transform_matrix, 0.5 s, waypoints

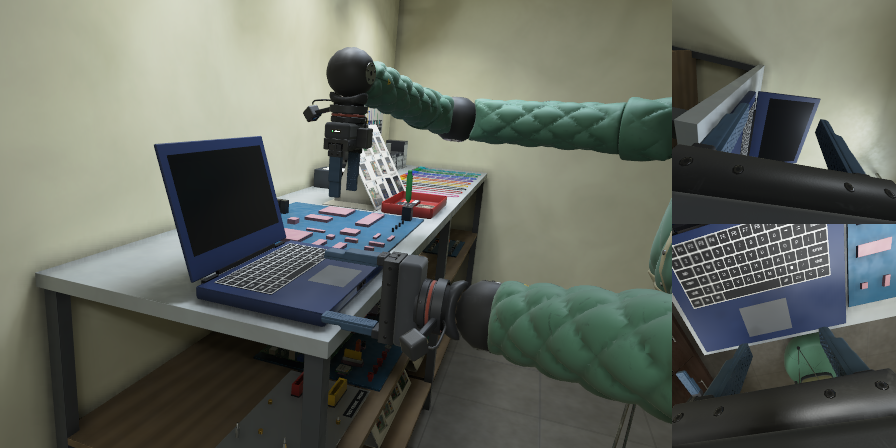R 725 111 188, 0 0 -100, 1 -100 0, 80. L 625 394 101, 100 0 -1, 1 0 100, 80. Base. Camera 392 999 343, 35 -91 -23, -93 -37 6
right matrix: 1.000 0.007 0.003 0.725 0.007 -1.000 0.001 0.111 0.003 -0.001 -1.000 0.188; gripper: 0.080
left matrix: -0.005 0.007 1.000 0.625 1.000 0.001 0.005 0.394 -0.001 1.000 -0.007 0.101; gripper: 0.080
base: 0.000 0.000 0.000

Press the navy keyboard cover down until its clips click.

right matrix: 1.000 0.006 0.000 0.725 0.006 -1.000 -0.001 0.109 0.000 0.001 -1.000 0.191
left matrix: -0.006 0.007 1.000 0.631 1.000 0.000 0.006 0.473 0.000 1.000 -0.007 0.119
